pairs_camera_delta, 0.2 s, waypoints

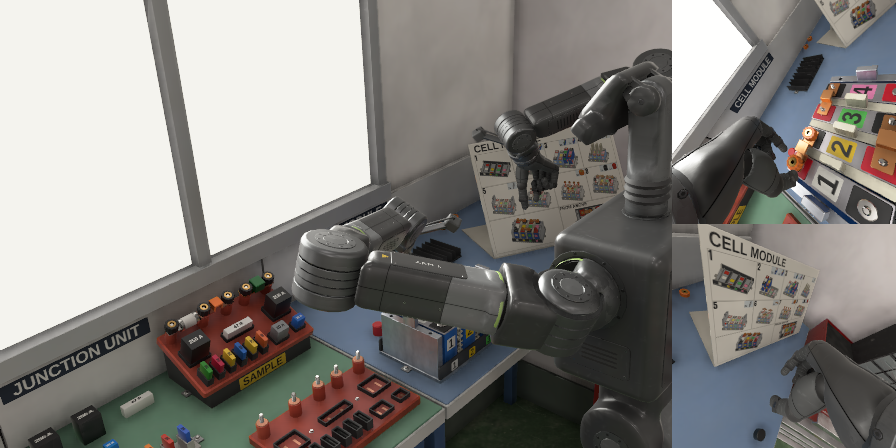R 451 -56 1655, 8 91 41, 68 -35 64, 21, tips 15 22 124, 15 72 126, 6 44 74, -10 41 66, -22 39 59. L 129 130 1446, 8 91 41, 17 39 -90, 18, tips 16 -24 124, 15 -70 125, 7 -43 73, -10 -40 65, -22 -40 57. Base. Camera 1724, -8 -91 -41

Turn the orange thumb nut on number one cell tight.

R: position x=+0 y=+0 z=+0 rotation rx=-0.1 ry=+0.0 rz=+0.0 grip=-1 thumb thumb_x=+0 thumb_y=+0 thumb_z=+0 index index_x=-1 index_y=+0 index_z=+0 middle middle_x=+0 middle_y=+0 middle_z=-1 ring ring_x=+0 ring_y=+0 ring_z=+0 little little_x=+0 little_y=+0 little_z=+0 | L: position x=+0 y=+0 z=+0 grip=+1 thumb thumb_x=+0 thumb_y=+0 thumb_z=+0 index index_x=+0 index_y=+0 index_z=+0 middle middle_x=+0 middle_y=-1 middle_z=+1 ring ring_x=+0 ring_y=+0 ring_z=+1 little little_x=+0 little_y=+0 little_z=+2 | base forward=+0 left=+0 turn_left=+0.0
